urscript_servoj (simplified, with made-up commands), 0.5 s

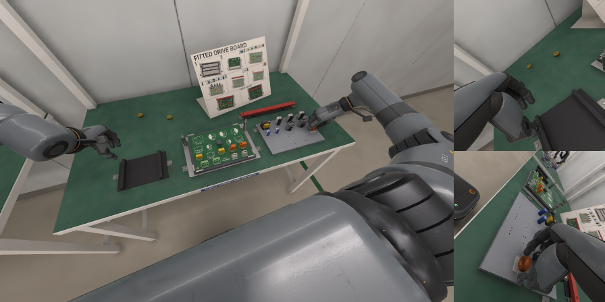R joints 8 73 -4 59 114 -85 -108, 438 -611 28, 18 -2 -98, 26 96 3, 19, tips 17 22 123, 26 71 125, 6 44 75, -13 40 67. L joints 67 91 -71 117 -113 51 -129, 527 229 150, 1 0 -100, -100 6 -1, 35, tips 17 -21 124, 26 -72 125, 6 -72 125, -13 -40 66. Torso joints 647. Base. Head -21 56. Camera 116 -26 578, 52 -20 -83, -36 -93 0
right: servoj([0.1373, 1.2808, -0.0767, 1.0335, 1.9943, -1.4800, -1.8830])
right: rq_move(204)
right: set_thumb([0.017, 0.022, 0.123])
right: set_index([0.026, 0.071, 0.125])
right: set_middle([0.006, 0.044, 0.075])
right: set_ring([-0.013, 0.040, 0.067])
left: servoj([1.1717, 1.5883, -1.2463, 2.0489, -1.9703, 0.8895, -2.2570])
left: rq_move(163)
left: set_thumb([0.017, -0.021, 0.124])
left: set_index([0.026, -0.072, 0.125])
left: set_middle([0.006, -0.072, 0.125])
left: set_ring([-0.013, -0.040, 0.066])
set_torso([0.647])
set_base([0.000, 0.000, 0.0000])
set_head([-0.3706, 0.9810])

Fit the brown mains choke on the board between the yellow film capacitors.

right: servoj([0.1399, 1.2758, -0.0792, 1.0294, 1.9893, -1.4770, -1.8869])
right: rq_move(226)
right: set_thumb([0.017, 0.027, 0.123])
right: set_index([0.025, 0.065, 0.125])
right: set_middle([0.006, 0.043, 0.075])
right: set_ring([-0.013, 0.040, 0.066])
left: set_thumb([0.017, -0.022, 0.124])
left: set_middle([0.006, -0.071, 0.125])
set_base([0.000, 0.000, -0.0005])
set_head([-0.3695, 0.9810])
